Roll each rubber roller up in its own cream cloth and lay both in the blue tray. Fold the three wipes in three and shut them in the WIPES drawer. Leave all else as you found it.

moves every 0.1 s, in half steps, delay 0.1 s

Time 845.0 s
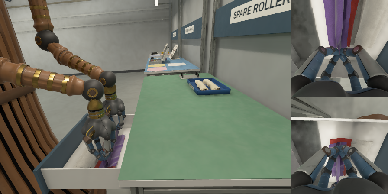C520 R450608377499600495430503571000t500492680i510501682m500510681r488498679e363488353 L452609434500600506429505430005t500514676i512499675m500490675r490502675e367488464

R508510500 L506510502
R506508500 L506508500
R502506500 L504506500
L500504500
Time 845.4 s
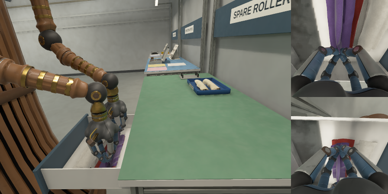C520 R452611377499600495430503571000t500492680i510501682m500510681r488498679e366488353 L454612434500600506429505430005t500514676i512499675m500490675r490502675e371488465

hold
L498498500
hold
hold
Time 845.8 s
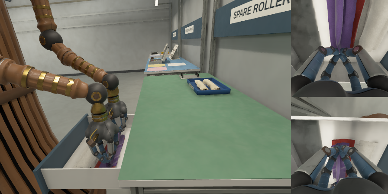C520 R452611377499600495430503571000t500492680i510501682m500510681r488498679e367488353 L454613434500600506429505430005t500514676i512499675m500490675r490502675e372488465

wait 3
R500502500 L500500500
R502504500 L502502500
R504506500 L504504500
R506506498 L506506500500502500500
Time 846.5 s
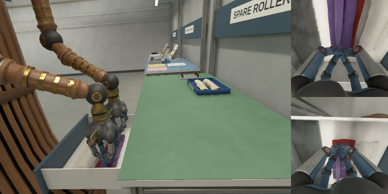C520 R452612377499600495430503571000t500492680i510501682m500510681r488498679e368488353 L454613434500600506429505430005t500514676i512499675m500490675r490502675e372488465

R506506498 L506506500
R504506500500500498500 L506506500
R502506500 L504504500
R502504500 L502502500
